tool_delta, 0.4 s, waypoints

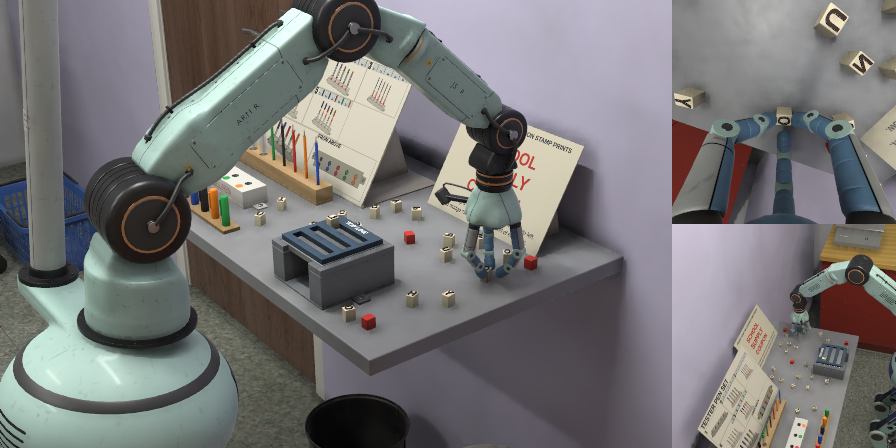R 230 841 1587, 0 100 0, 86 0 52, 18, tips 0 -18 146, 15 9 147, -14 8 146. Base. Camera 868, -2 43 90, 100 4 0

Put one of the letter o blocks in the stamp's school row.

R503498488500500500482t500512494i485488491m513492492 B500500500
